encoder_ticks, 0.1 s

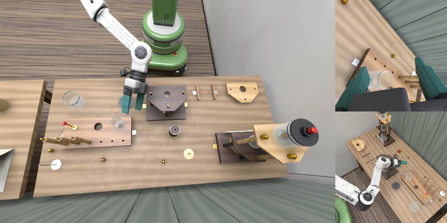R joints 60 70 -119 108 -1 -61 24, 939 -73 939, 82 -14 -55, 46 -41 79, 78. Torso joints 473. Base. Camera 1138 49 1541, -31 4 -95, -7 100 7
2735,2849,699,3278,2039,1354,2318,78,473,0,0,2048

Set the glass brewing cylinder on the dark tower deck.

2714,2866,732,3260,2180,1336,2305,78,473,0,0,2048
